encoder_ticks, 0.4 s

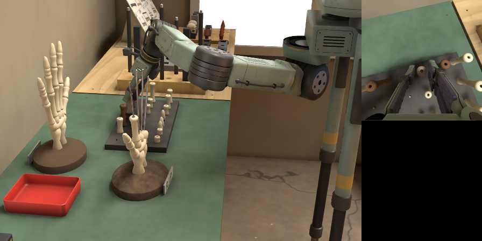R joints -51 105 84 117 98 72 -57, 758 -100 883, 45 -11 -88, -24 -97 0, 30. Torso joints 588. Base. Camera 386 1456 1491, 12 -91 -40, -99 -14 1
1473,3237,3006,3378,3158,2869,1403,30,588,0,0,2048

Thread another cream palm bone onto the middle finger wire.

1470,3234,3007,3383,3166,2864,1399,10,588,0,0,2048
